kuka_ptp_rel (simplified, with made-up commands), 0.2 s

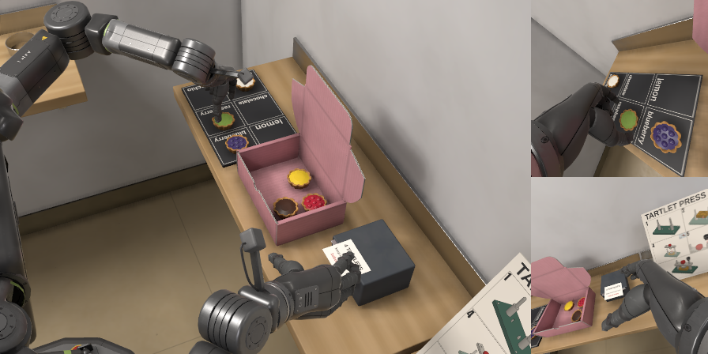R joints 78 78 -45 118 -102 53 -93, 531 -270 212, 34 74 -57, 91 -42 0, 96, tips 15 -12 123, 21 106 124, 4 106 125, -13 107 122, -28 104 102. L joints 109 44 -93 97 61 -100 97, 582 275 76, 0 0 -100, -66 -75 0, 45, tips 15 -6 124, 14 -88 125, 6 -44 74, -10 -40 66, -22 -39 60. Torso joints 185. Base. Camera 252 -736 985, 27 62 -74, 92 -39 1

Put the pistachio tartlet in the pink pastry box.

L: PTP_REL {A1 -0.14, A2 0.91, A3 0.05, A4 0.89, A5 -0.14, A6 0.03, A7 0.01}
L: GRIP(44.8)
